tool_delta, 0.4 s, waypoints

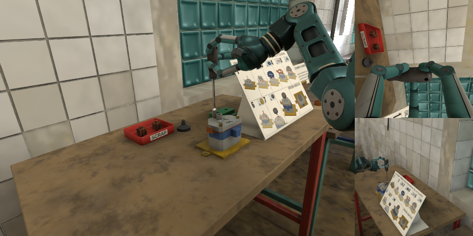R 100 57 675, -78 9 61, 30 -81 50, 31, tips 0 -21 150, 18 10 150, -26 15 150. Base. Camera 346, -3 34 94, 100 8 0

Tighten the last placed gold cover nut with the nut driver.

R499500505456436507485t498512494i469495483m542484471 B500500500
